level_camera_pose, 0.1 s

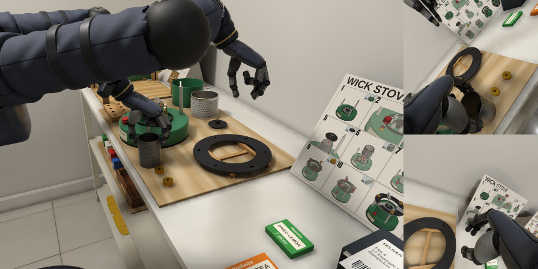R 114 253 770, -1 100 0, 100 1 3, 29, tips 15 24 125, 24 69 125, 6 69 126, -10 40 66, -21 39 60. L -138 394 780, 0 100 0, -99 0 -11, 58, tips 15 -10 124, 24 -83 126, 7 -82 125, -10 -40 66, -21 -39 60. Base. Camera 479, 1 43 90, 100 -2 0
R529563443499600500600501503029t500500500i500500500m500500500r500500500l500500500 L466598445500600500401500489058t500500500i500500500m500500500r500500500l500500500 B500500500

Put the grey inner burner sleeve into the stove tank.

Rm500499500 L466599445500600500401500489057t500501500i500506500m500499500r500500499
